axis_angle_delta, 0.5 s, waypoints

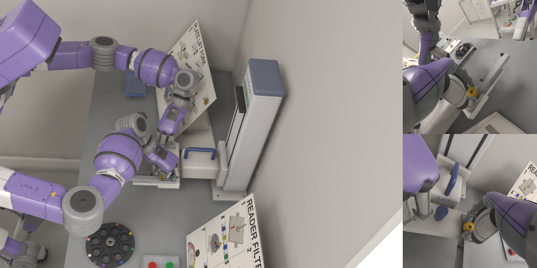R 579 -32 905, 0 0 -100, 95 -32 0, 21, tips 13 28 125, 23 63 125, 5 64 125, -10 43 56. L 581 105 906, 1 0 -100, 42 91 0, 20, tips 15 -29 124, 23 -65 125, 6 -63 124, -10 -43 56. Base. Camera 503 -811 2026, 14 64 -76, 99 -5 14

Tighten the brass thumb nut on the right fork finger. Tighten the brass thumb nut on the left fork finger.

right position: 0.0 -0.1 -0.1; rotation: -0.01 0.01 1.00 56.9; gripper: 3.2; thumb: 0.2 -0.5 -0.1; index: 0.0 0.6 0.0; middle: 0.1 0.6 0.0; ring: 0.0 -0.1 0.5
left position: -0.1 0.1 0.0; rotation: 0.00 0.00 1.00 57.2; gripper: 3.2; thumb: 0.0 0.6 0.0; index: 0.1 -0.7 0.0; middle: 0.0 -0.8 0.0; ring: 0.0 0.3 0.6
base: 0.0 0.0 0.0
